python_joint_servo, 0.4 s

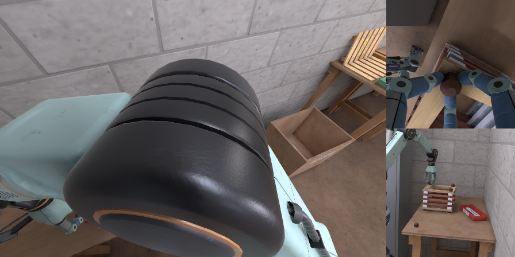R joints -67 27 92 -10 58 65, 200 485 184, 0 1 -100, 99 12 0, 24, tips 0 -20 146, 18 10 146, -17 10 146. Torso joints 242. Base. Head -13 53. Camera 47 193 682, 59 -13 -80, -22 -98 0
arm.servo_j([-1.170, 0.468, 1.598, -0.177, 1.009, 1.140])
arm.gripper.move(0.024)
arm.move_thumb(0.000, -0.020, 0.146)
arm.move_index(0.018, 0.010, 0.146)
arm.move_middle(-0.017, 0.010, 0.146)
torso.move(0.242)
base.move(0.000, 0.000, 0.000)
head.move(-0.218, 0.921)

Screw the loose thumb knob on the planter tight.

arm.servo_j([-1.173, 0.466, 1.599, -0.185, 1.009, 1.941])
arm.gripper.move(0.009)
arm.move_thumb(0.000, -0.011, 0.142)
arm.move_index(0.006, 0.005, 0.140)
arm.move_middle(-0.006, 0.003, 0.140)
